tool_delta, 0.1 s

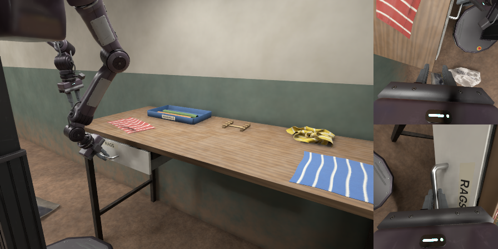R -398 456 985, 36 77 52, 43 -63 64, 12. L -577 221 1129, 7 99 15, -42 17 -89, 34. Base. Camera 1202, 0 28 96, 100 0 0

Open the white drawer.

R502489490503501500488 L500501500 B500500500
